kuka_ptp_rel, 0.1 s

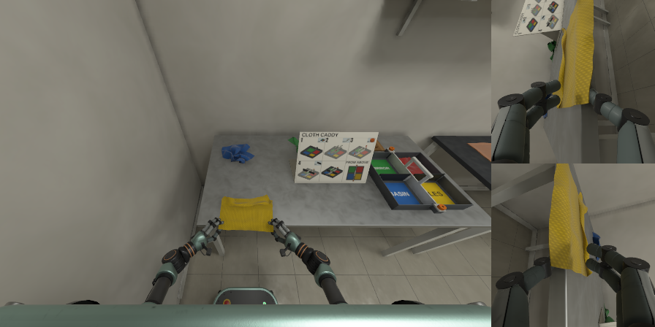R joints -13 6 66 115 -48 -117, 425 -127 815, 71 67 -23, 31 0 95, 35, tips 0 -27 145, 12 26 146, -12 25 147. L joints -13 5 66 113 -47 -116, 427 125 815, 70 -67 -24, -31 1 -95, 34, tips 0 26 145, 12 -25 146, -12 -25 146. Torso joints 851. Base. Head 0 49. Camera 130 0 1610, 66 0 -75, 0 -100 0

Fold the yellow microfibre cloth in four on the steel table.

R: PTP_REL {A1 -0.06, A2 0.00, A3 -0.06, A4 0.10, A5 -0.05, A6 -0.16}
R: GRIP(27.7)
R: SET_thumb({thumb_x 0.0, thumb_y 1.6, thumb_z -0.1})
R: SET_index({index_x 0.0, index_y -1.3, index_z 0.0})
R: SET_middle({middle_x 0.0, middle_y -1.4, middle_z 0.0})
L: PTP_REL {A1 0.02, A2 0.03, A3 -0.04, A4 0.05, A5 -0.03, A6 -0.02}
L: GRIP(19.4)
L: SET_thumb({thumb_x 0.0, thumb_y -1.9, thumb_z 0.4})
L: SET_index({index_x 0.0, index_y 1.4, index_z 0.1})
L: SET_middle({middle_x 0.0, middle_y 1.9, middle_z 0.4})
